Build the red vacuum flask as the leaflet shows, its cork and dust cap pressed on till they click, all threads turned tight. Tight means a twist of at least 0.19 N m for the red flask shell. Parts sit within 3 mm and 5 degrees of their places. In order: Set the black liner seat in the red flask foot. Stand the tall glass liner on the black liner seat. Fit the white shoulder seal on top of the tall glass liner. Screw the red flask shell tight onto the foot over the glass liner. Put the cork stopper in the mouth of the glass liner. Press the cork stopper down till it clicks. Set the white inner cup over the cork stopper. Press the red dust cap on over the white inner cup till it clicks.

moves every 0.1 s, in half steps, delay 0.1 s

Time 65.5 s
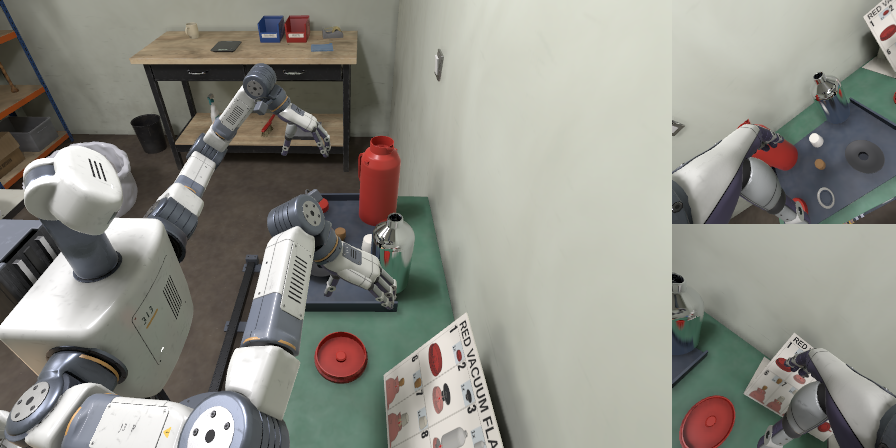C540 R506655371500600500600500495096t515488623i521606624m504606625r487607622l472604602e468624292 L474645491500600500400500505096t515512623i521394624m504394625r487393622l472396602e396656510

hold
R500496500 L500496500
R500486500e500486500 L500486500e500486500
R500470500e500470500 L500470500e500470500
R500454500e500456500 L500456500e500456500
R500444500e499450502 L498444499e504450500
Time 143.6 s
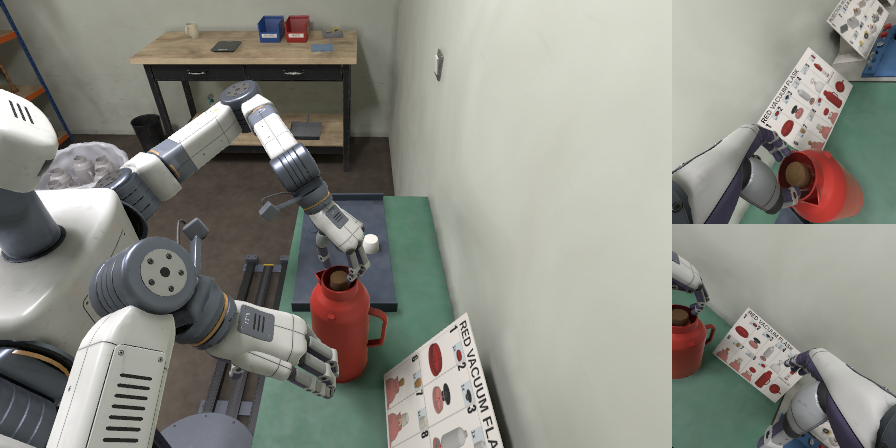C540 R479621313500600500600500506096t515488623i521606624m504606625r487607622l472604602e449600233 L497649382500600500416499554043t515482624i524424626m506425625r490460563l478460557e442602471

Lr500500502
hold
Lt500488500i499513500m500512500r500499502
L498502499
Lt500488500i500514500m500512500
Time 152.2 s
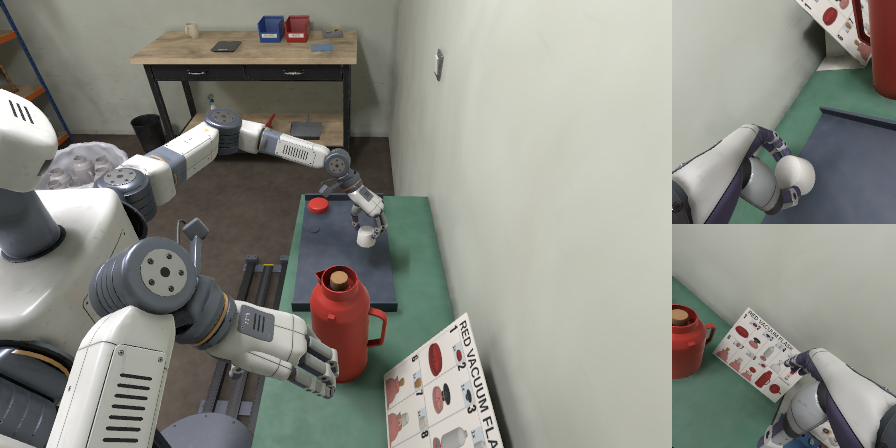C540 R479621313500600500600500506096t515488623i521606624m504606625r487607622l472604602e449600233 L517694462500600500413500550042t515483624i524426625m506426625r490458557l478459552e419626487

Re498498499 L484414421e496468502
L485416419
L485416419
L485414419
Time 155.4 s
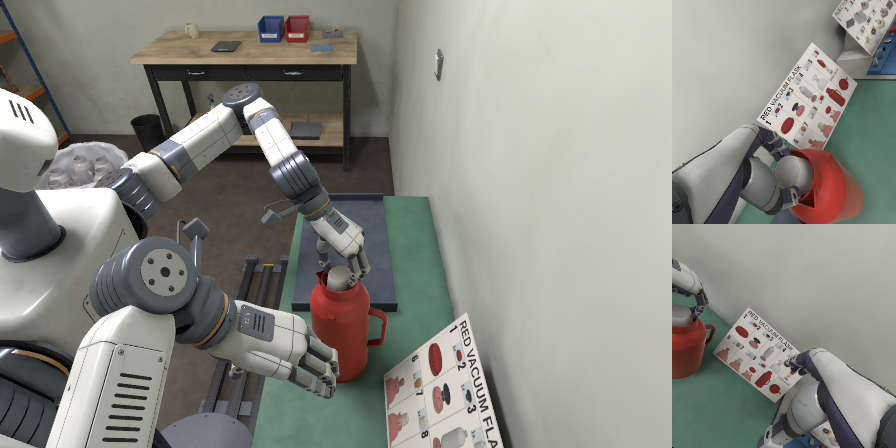C540 R479621313500600500600500505096t515488623i521606624m504606625r487607622l472604602e449600232 L498652382500600500414500551042t515483624i524426625m506426625r490458556l478458551e443604471

Lt500497500i500501500m500501500
Lt500501500i500499500m500499500
L500496500t500503500i500497500m500497500
L500478503t500505500i500495500m500495500e494484501
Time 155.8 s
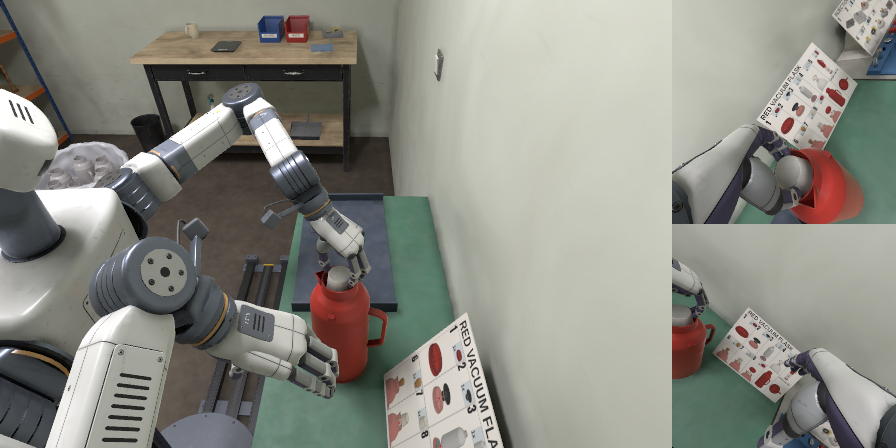C540 R479621313500600500600500506096t515488623i521606624m504606625r487607622l472604602e449600232 L498652382500600500414500551045t515485624i524425625m506425626r490458556l478458551e443604471

L501460511500498500500t500516500i500484500m500483500r500500503l501502502
L506468541500494500500t500525499i500474500m500473500r500501504l501502505
L512490574500490500500t500521498m500476499r500502507l500501504
L514512604500486500500i499489499m500486499r500500504l500501503
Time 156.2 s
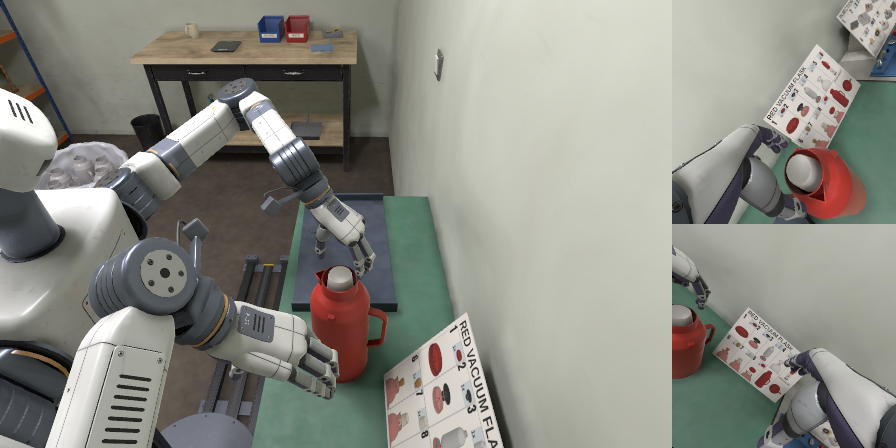C540 R479621313500600500600500505096t515488623i521606624m504606625r487607622l472604602e449599232 L499647386500600500413500549089t515506625i524401626m506402626r490458560l479460554e441601472

L513522615500486500500i499496499r500499503l500500502
L509530617500486500500r500500502e426530548
L506532615500486500500l501500502
L500534612500484500500
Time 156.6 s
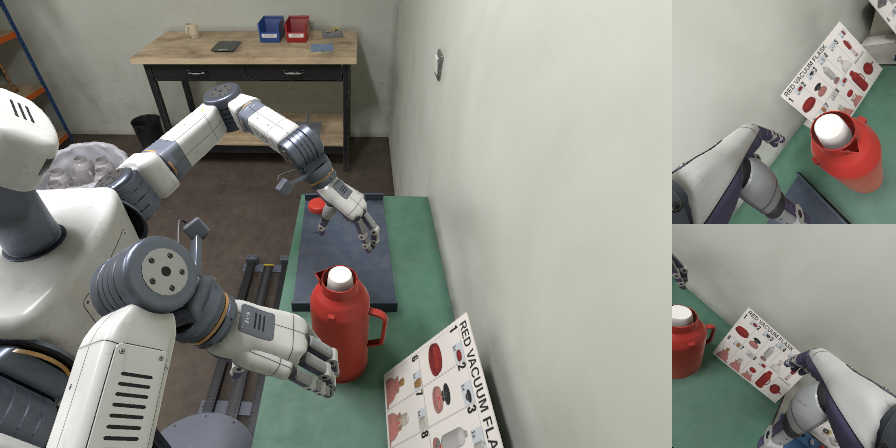C540 R479621313500600500600500506096t515488623i521606624m504606625r487607622l472604602e449600232 L501651409500600500409500540096t515512623i523395625m506394625r490459564l478460557e428608482

L497538613500484500500r500501501l500500502
L494544613500484500500r500501501
L491546611502484501500l500500501
L488548608503484500500r500500501
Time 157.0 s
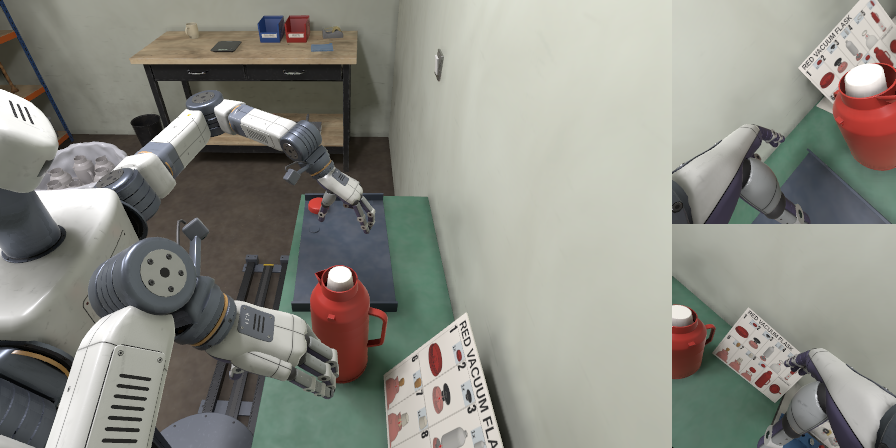C540 R479621313500600500600500506096t515488623i521606624m504606625r487607622l472604602e449600232 L500659431500600499405500530096t515512623i523395624m506394625r490460565l478461559e413614489

L485550608501484498500
L480552605500484500500
L478554605500484500500
L478556605500486500500
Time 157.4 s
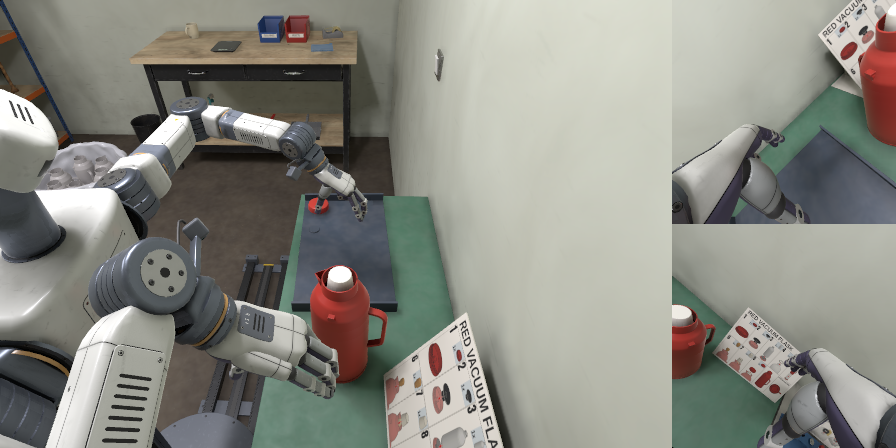C540 R479621313500600500600500506096t515488623i521606624m504606625r487607622l472604602e449600232 L497669452500600500402500520096t515512623i523395624m506394625r490460566l478461559e400620492

L476558604500486500500
L473558601500484500500
L473558601500484500500
L473558601501484498500
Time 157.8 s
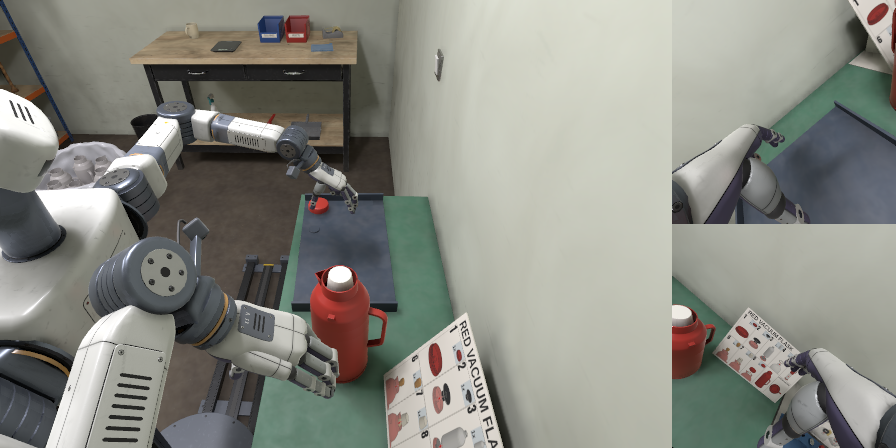C540 R479621313500600500600500506096t515488623i521606624m504606625r487607622l472604602e449600232 L492680472500600499400500510096t515512623i523395624m506394625r490460566l478461559e389623492

L471560600503484500500
L470562599502484501500
L471560600500484500500
L473558601500486500500
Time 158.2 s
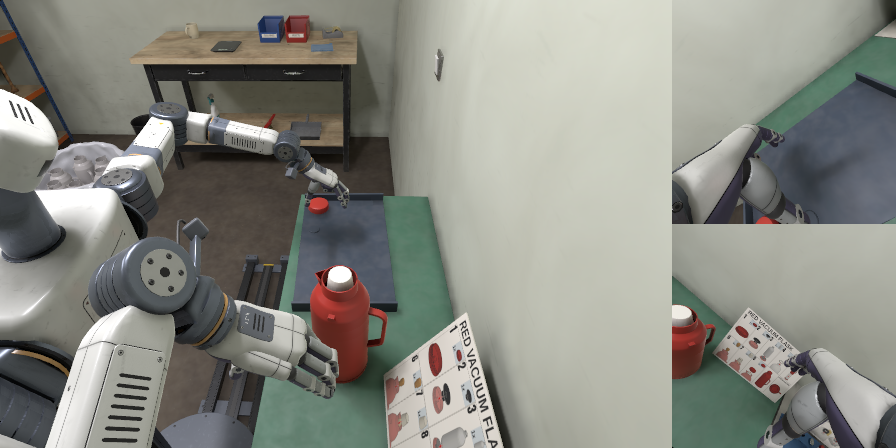C540 R479621313500600500600500506096t515488623i521606624m504606625r487607622l472604602e449600232 L486692491500600500400500499096t515512623i523395624m506394625r490460566l478461559e383623492

L472560603500484500500
L474558602501484498500
L477558602501484498500
L482554603502486501500
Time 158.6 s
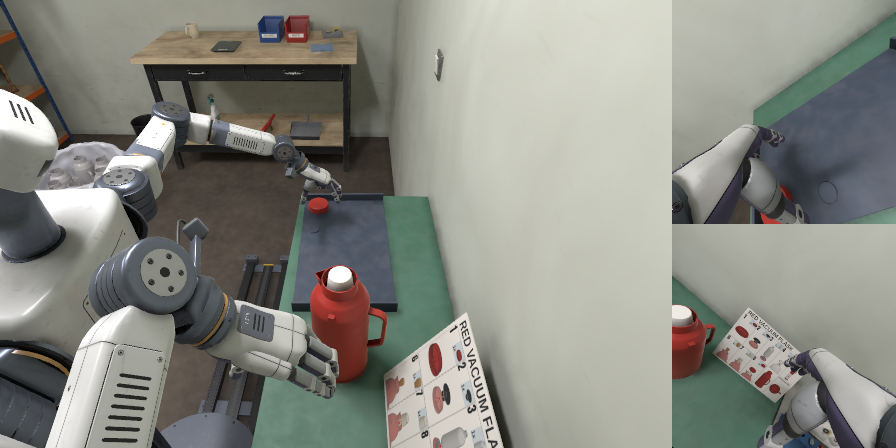C540 R479621313500600500600500506096t515488623i521606624m504606625r487607622l472604602e449600232 L481703512500600500401500489096t515512623i523395624m506394625r490460566l478461559e383623492

L483550602502486501500
L488540588500488500500
L493528569501490498500
L499516540
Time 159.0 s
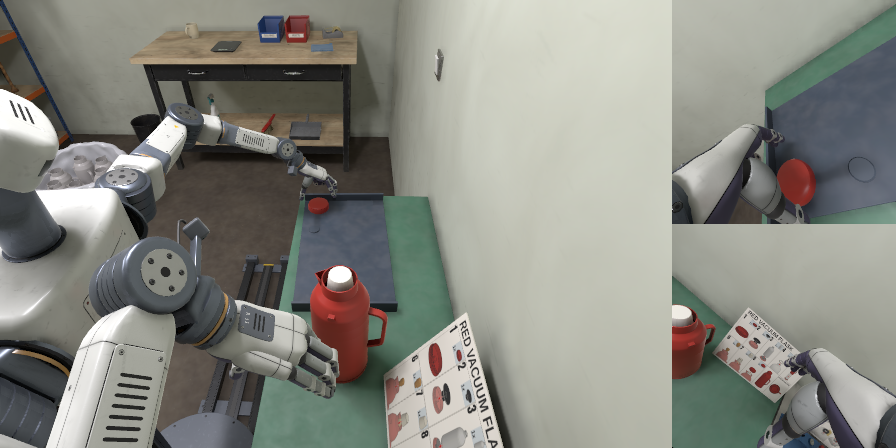C540 R479621313500600500600500505096t515488623i521606624m504606625r487607622l472604602e449600232 L478713530500600499402500480096t515512623i523395624m506394625r490460566l478461559e391625492

hold
hold
hold
hold
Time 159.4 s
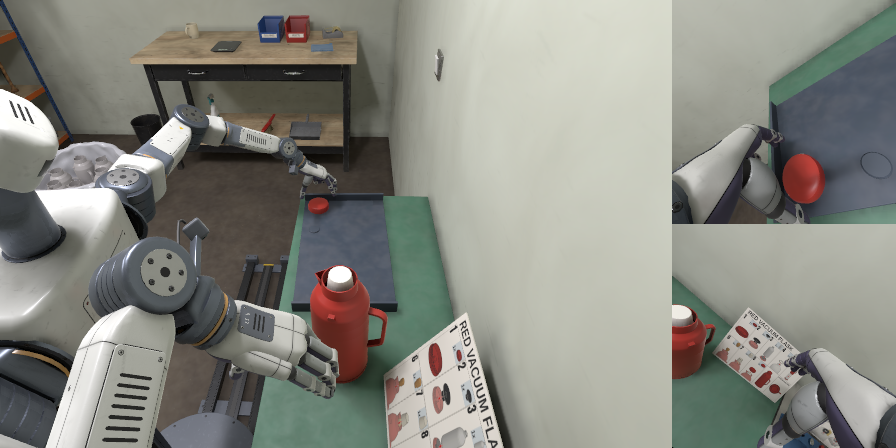C540 R479621313500600500600500506096t515488623i521606624m504606625r487607622l472604602e449600232 L478714534500600500402500479096t515512623i523395624m506394625r490460566l478461559e394626492

hold
Le502496501
L498502499
L500502500
hold
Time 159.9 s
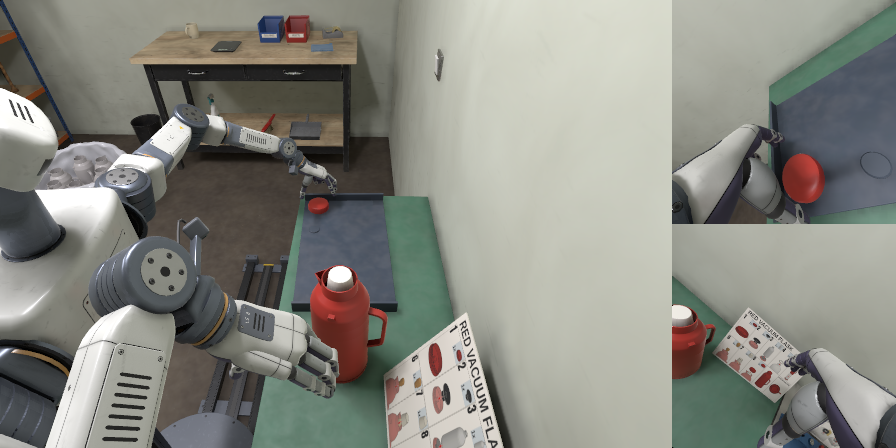C540 R479621313500600500600500506096t515488623i521606624m504606625r487607622l472604602e449599232 L478714534500600500402500479096t515512623i523395624m506394625r490460566l478461559e394625492

hold
hold
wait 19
L498518499t500494501i500504501m500504500
L498538499t500490502i500507501m500505500
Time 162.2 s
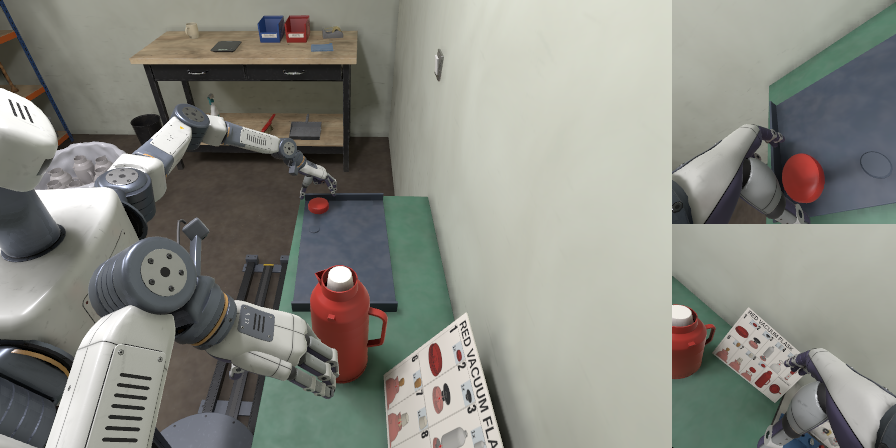C540 R479621313500600500600500506096t515488623i521606624m504606625r487607622l472604602e449599232 L478714534500600500402500479096t515512623i523395624m506394625r490460566l478461559e395626492

L498548499t500491501i500507500m500505500
L501544498t500493500i500505500m500505500
L500536500t500495500i500505500m500505500
L500528500t500494500i500506500m500505500
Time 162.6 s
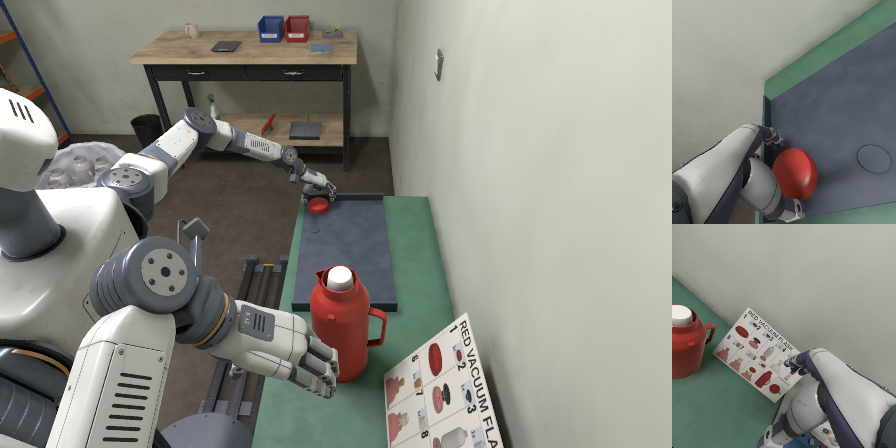C540 R479621313500600500600500506096t515488623i521606624m504606625r487607622l472604602e449599232 L478723533500600500402500479083t515500624i523404625m506401625r490460566l478461559e399628492

L499516502t500493500m500505500
Lt500494500i501505500m500505500
Lt501500500i500501500m500505500
Lt500501500m500505500
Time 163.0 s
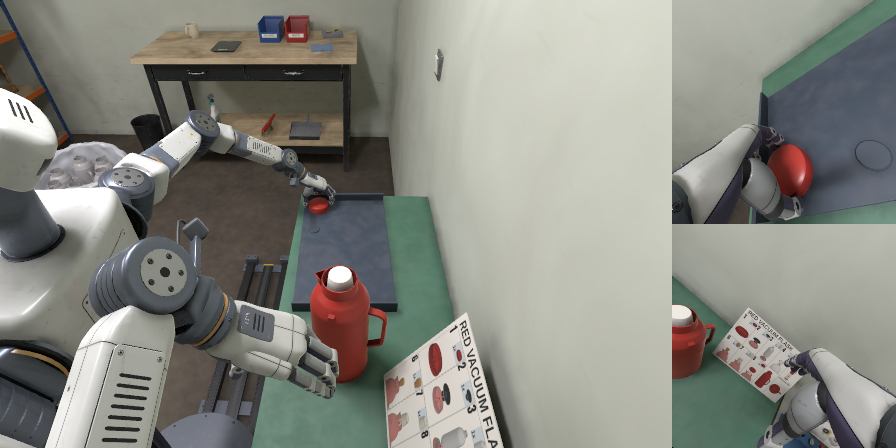C540 R479621313500600500600500506096t515488623i521606624m504606625r487607622l472604602e449599232 L478726533500600500402500479073t515496624i524408625m506407625r490460566l478461559e401630491

Lm500505500
Lt500491500i500505500m500502500
Lt501476499i500511500m500508499r500500497l501500498
Lt502464496i499517500m500514498
Lt503463495i499519500m500517498r500500497l501500497
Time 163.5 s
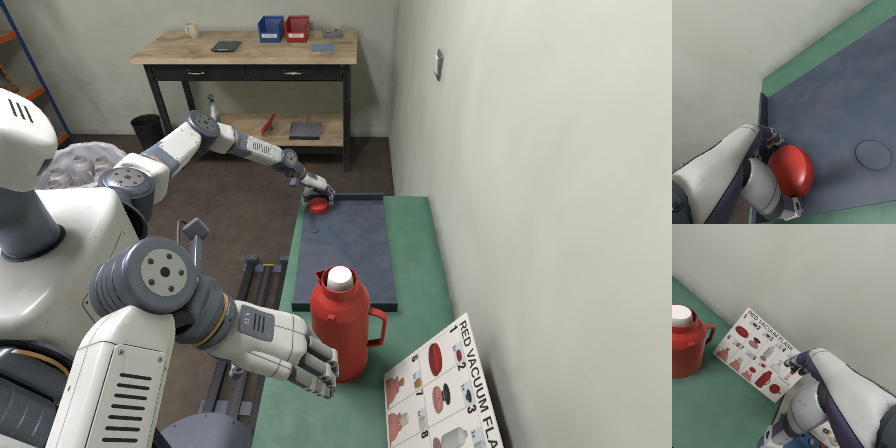C540 R479621313500600500600500506096t515488623i521606624m504606625r487607622l472604602e449599232 L478726533500600500402500479070t515495624i524410625m506410625r490460565l479461559e401630491

Lt503463493i498521499m500519497r500500497
Lt503464493r500500497l501500498
L501488496r500500497l500500498
L502464491500502500500r500500497l500500498
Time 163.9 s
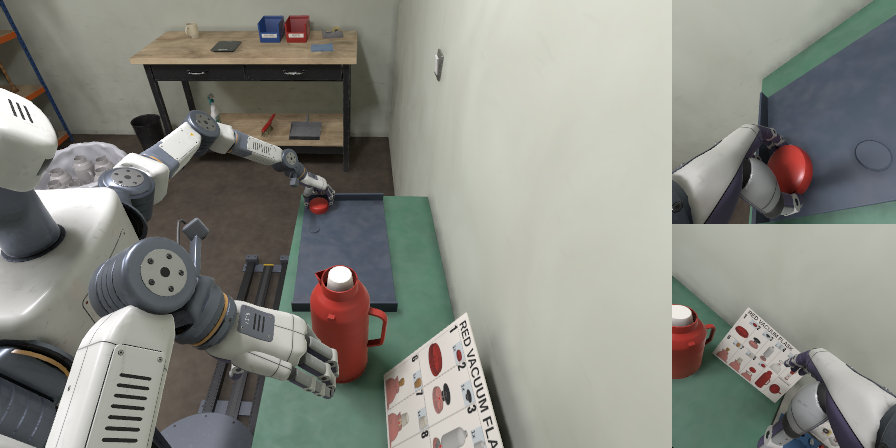C540 R479621313500600500600500506096t515488623i521606624m504606625r487607622l472604602e449599232 L478726533500600500402500479066t515491624i524411625m506411625r490460561l479461556e401630491

L504444473500508500500
L509438441500516500500r500499497l500499498
L513438413500522500500
L516434400500526500500
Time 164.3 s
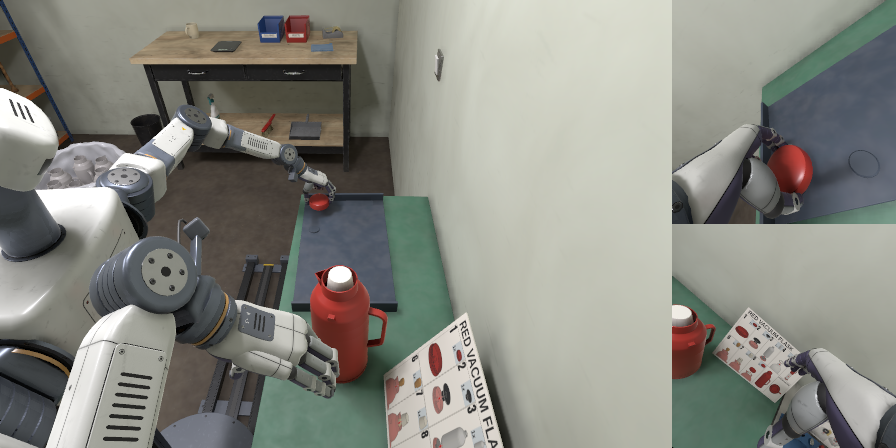C540 R479621313500600500600500506096t515488623i521606624m504606625r487607622l472604602e449599232 L479717528500600500401500484065t515491625i524411625m506411625r490460558l479460553e394626492

L516432400500528500500r499499499l500499499
L516430400500528500500
L513430400499528502500
L513428400499526502500r500498499l500499499
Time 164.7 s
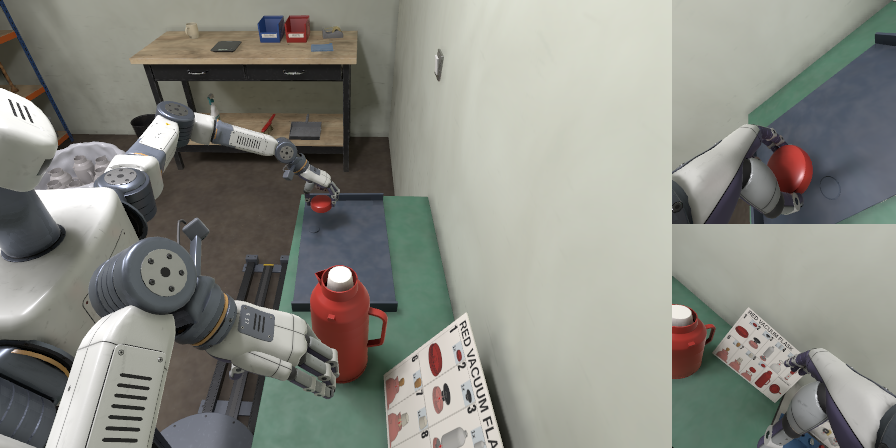C540 R479621313500600500600500506096t515488623i521606624m504606625r487607622l472604602e449599232 L482704508500600501400500502065t515491625i524411625m506411625r490459557l478459552e385623492

L512428402499526502500
L513426403498528499500
L513426403498528499500
L513428403499528502500
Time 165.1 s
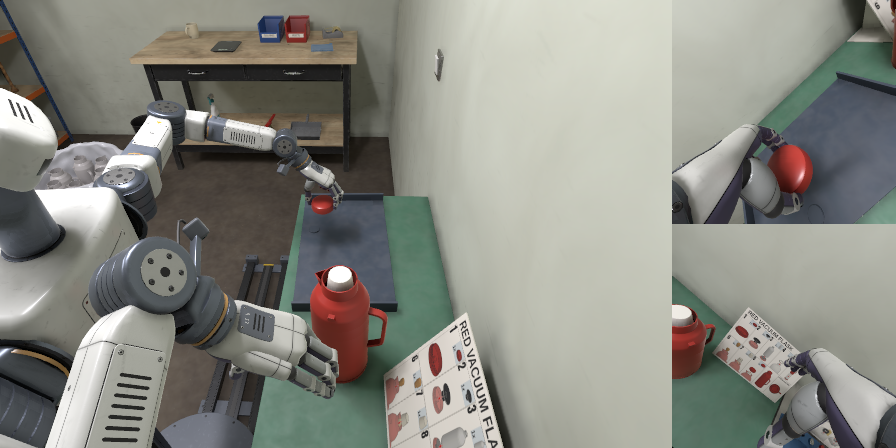C540 R479621313500600500600500506096t515488623i521606624m504606625r487607622l472604602e449599232 L484689489500600501402500520065t515491625i524411625m506411625r490457556l478458551e382622492

L512428402499526502500
L512428402499526502500
L512428402498528499500
L513428400498528499500
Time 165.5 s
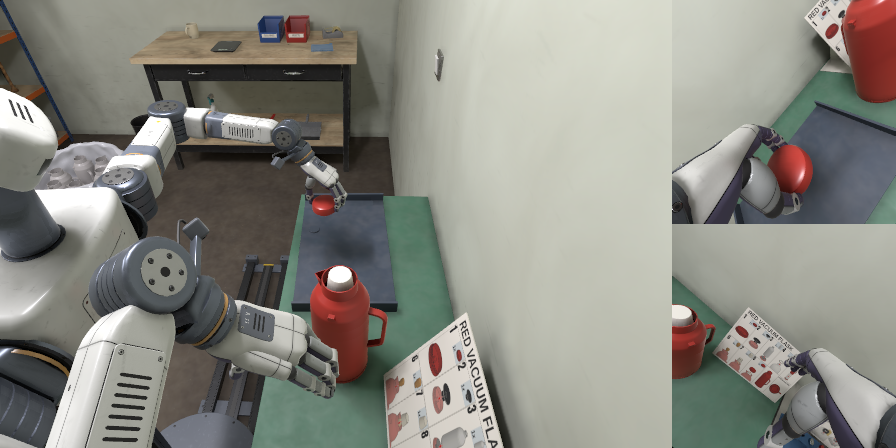C540 R479621313500600500600500506096t515488623i521606624m504606625r487607622l472604602e449599232 L487675470500600501407500537065t515491625i524411625m506411625r490457556l478458551e384622492

L512430399500526500500
L513432398499526502500
L512434395499528502500
Re500500500 L512438395499528502500e569480494
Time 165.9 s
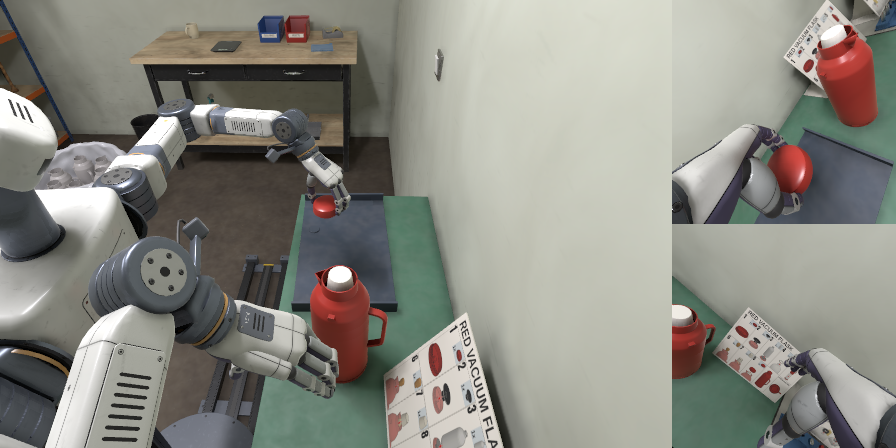C540 R479621313500600500600500506096t515488623i521606624m504606625r487607622l472604602e449599232 L489661450500600501415500553065t515491625i524411625m506411625r490457556l478458551e393621492

L514440393500528500500
L512444392500526500500
L513450388500526500500
L514456386498526499500
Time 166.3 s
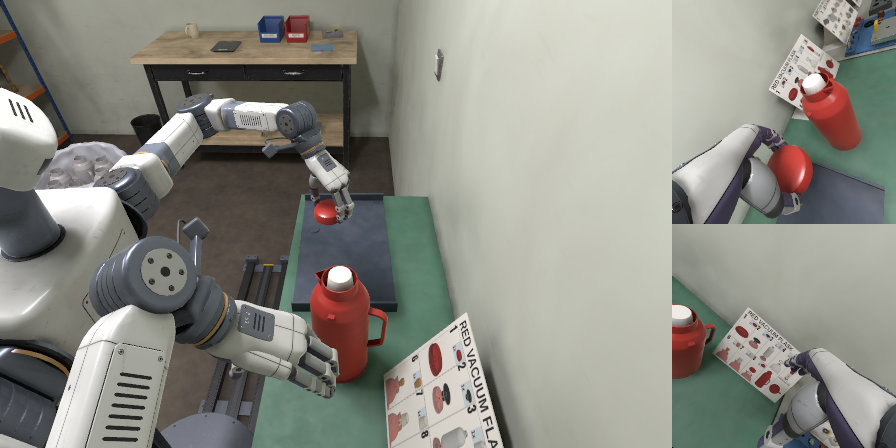C540 R479621313500600500600500505096t515488623i521606624m504606625r487607622l472604602e449599232 L491650429500600501427500568065t515491625i524411625m506411625r490457556l478458551e408617490

L514464386498528499500e589474466
L514472380499528502500e592470458
L514484380499526502500e593474451
L515498379500526500500e588478448
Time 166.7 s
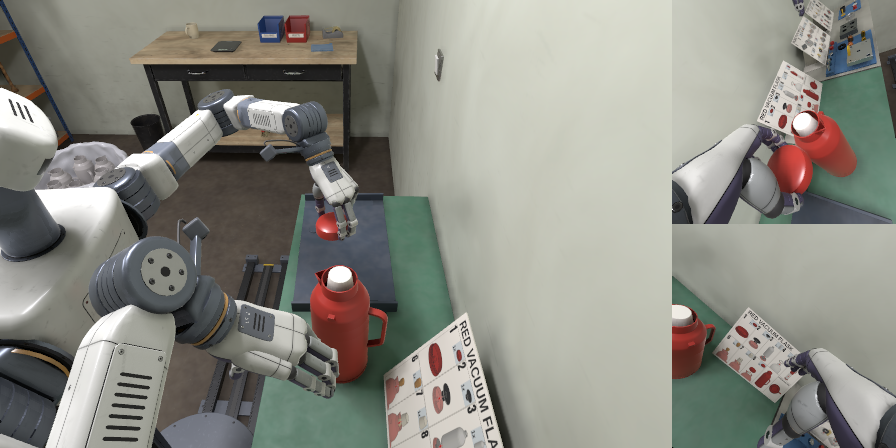C540 R479621313500600500600500506096t515488623i521606624m504606625r487607622l472604602e449599232 L494642407500600500441500581065t515491625i524411625m506411625r490457556l478458551e425612484

L513510390498524499500
L512518412498520499500
L508516442500514500500
L504510473
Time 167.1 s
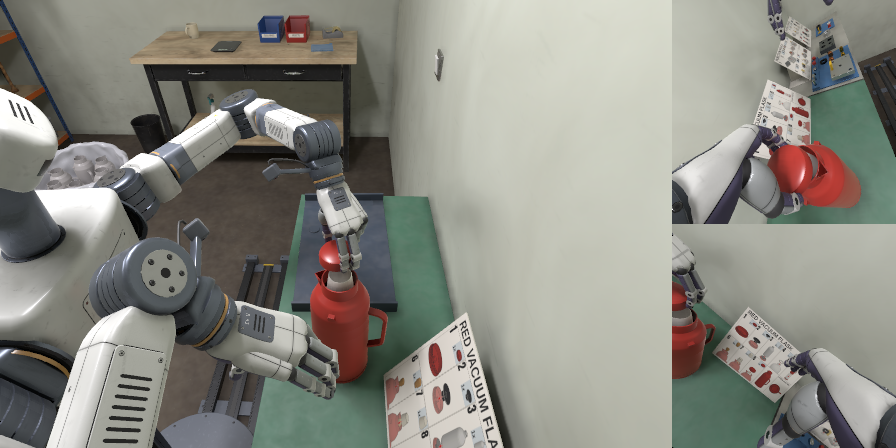C540 R479621313500600500600500505096t515488623i521606624m504606625r487607622l472604602e449599232 L497643385500600500455500589065t515491625i524411625m506411625r490457556l478458551e441609474

hold
L499500502498500499500
hold
L500502503
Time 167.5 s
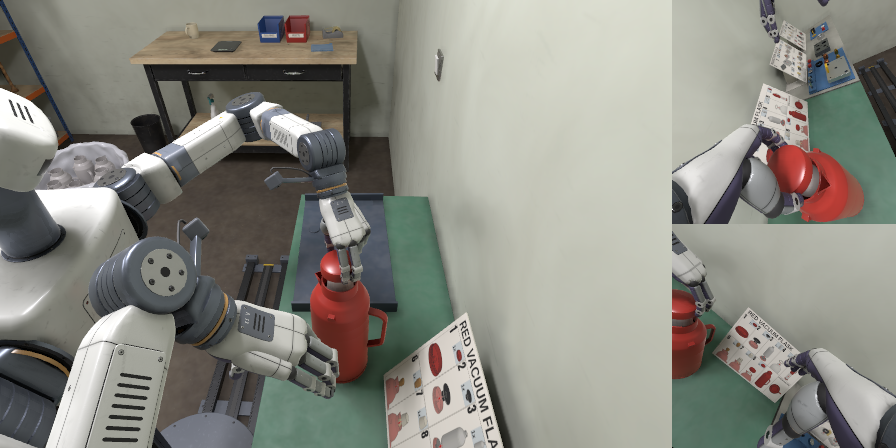C540 R479621313500600500600500506096t515488623i521606624m504606625r487607622l472604602e449599232 L497644382500600501457500590065t515491625i524411625m506411625r490457556l478458551e444609471

L499510504
L498520506
L498526506
L500526503
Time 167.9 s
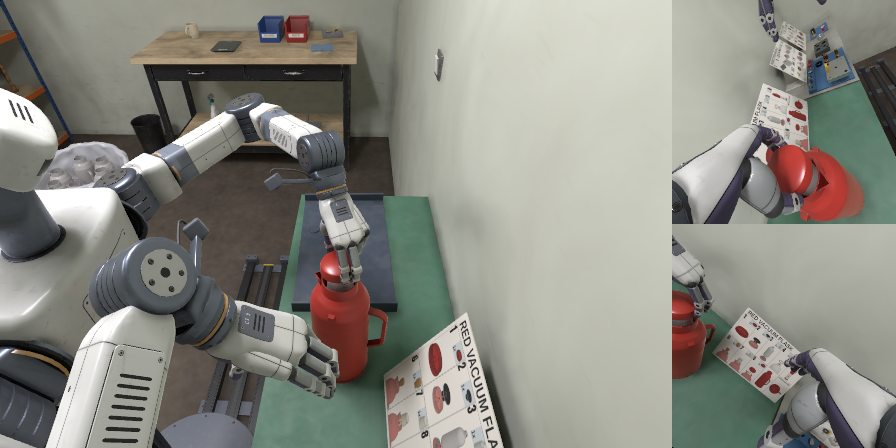C540 R479621313500600500600500506096t515488623i521606624m504606625r487607622l472604602e449599232 L497646383501600500457500591066t515492625i524411625m506411625r490457556l478458551e443610472

L500522500
L501520498
L500518500
L500514500
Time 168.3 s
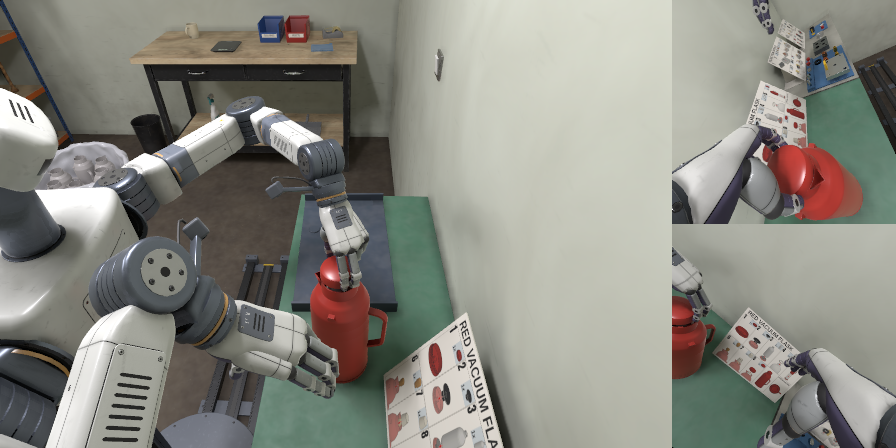C540 R479621313500600500600500505096t515488623i521606624m504606625r487607622l472604602e449599232 L497651383500600500457500591068t515493624i524411625m506411625r490457556l478458551e443612473

hold
hold
hold
L499508502
L499512502
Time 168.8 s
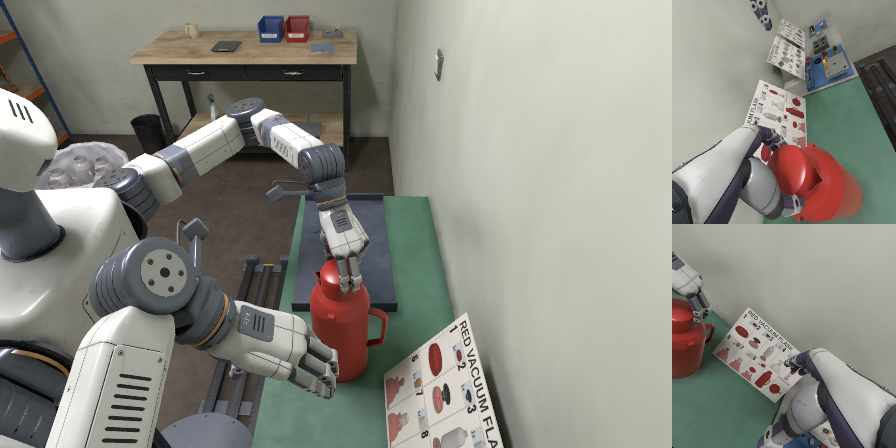C540 R479621313500600500600500505096t515488623i521606624m504606625r487607622l472604602e449599232 L497652383501600500457500591069t515494624i524410625m506410625r490457556l478458551e443613473

L499516502
L500520503
L500522503
L500526503
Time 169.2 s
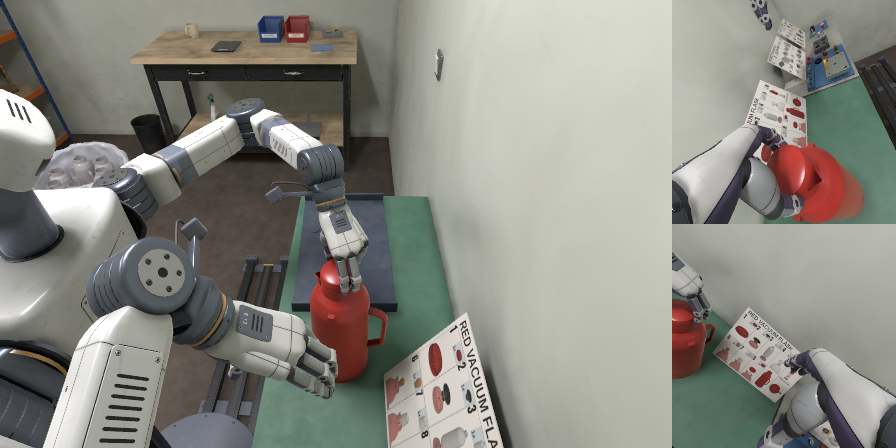C540 R478621313500600500600500506096t515488623i521606624m504606625r487607622l472604602e449599232 L497653383501600500457501590069t515494624i524410625m506410625r490457556l478458551e443614473

L500528503
hold
hold
L500514503502500501500t502471497i499515500m500514499
L499504502500500500500t501490500i500505500m500505500e496492502
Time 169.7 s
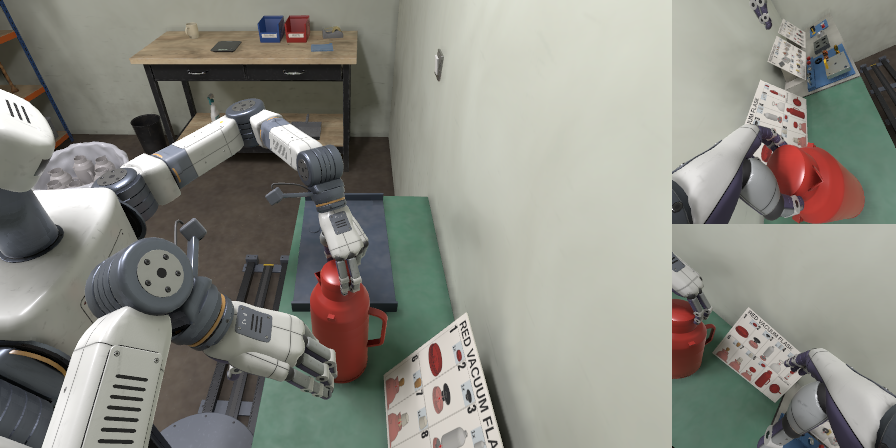C540 R478621313500600500600500506096t515488623i521606624m504606625r487607622l472604602e449599232 L497653382502600500457501590069t514494624i524411625m506410625r490457556l478458551e443614473

L499504502t500501500i500499500m500499500e496492502
L499498502t500503500i500497500m500497500e496494502
L498474503t500505500i500496500m500496500
L491444505t501517499i499488500m500484500r500502504l501502502
